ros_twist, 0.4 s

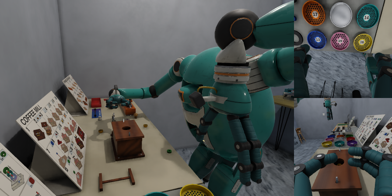R 440 -188 191, 0 100 -4, 100 0 1, 18, tips 0 -19 130, 12 17 131, -12 16 131. L 312 404 251, 0 0 -100, 0 -100 0, 126, tips 0 75 145, 12 -74 147, -12 -74 147. Base. Camera 553 665 442, -28 -93 -24, -96 29 2

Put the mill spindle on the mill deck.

right_twist: {linear: {x: 0.046, y: -0.204, z: -0.071}, angular: {x: 0.00, y: 0.00, z: 0.00}}
right_gripper: {position: 0.024}
right_thumb: {thumb_x: 0.000, thumb_y: 0.000, thumb_z: 0.000}
right_index: {index_x: 0.000, index_y: 0.000, index_z: 0.000}
right_middle: {middle_x: 0.000, middle_y: 0.000, middle_z: 0.000}
left_twist: {linear: {x: 0.000, y: 0.000, z: 0.000}, angular: {x: 0.00, y: 0.00, z: 0.00}}
left_gripper: {position: 0.126}
left_thumb: {thumb_x: 0.000, thumb_y: 0.000, thumb_z: 0.000}
left_index: {index_x: 0.000, index_y: 0.000, index_z: 0.000}
left_middle: {middle_x: 0.000, middle_y: 0.000, middle_z: 0.000}
cmd_vel: {linear: {x: 0.000, y: 0.000}, angular: {z: 0.000}}
